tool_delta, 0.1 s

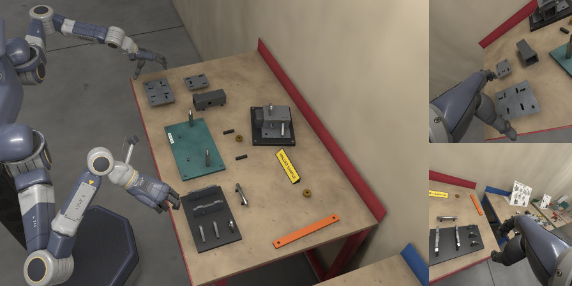R -142 937 575, 23 97 9, 90 -18 -39, 39, tips 15 19 124, 24 71 126, 7 74 125, -10 40 66, -21 39 60. L -286 1042 1297, 0 100 -2, -87 -1 -49, 96, tips 15 22 117, 21 -118 115, 4 -121 114, -13 -125 110, -29 -119 90. Base. Camera 1197, 0 76 65, 100 0 0

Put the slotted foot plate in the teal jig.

R536466509496504492488t500508500i500496500m500495500r500500500l500500500 L478482526500498518500t500509495i500494497m500497498r500500500l500499498 B500500500
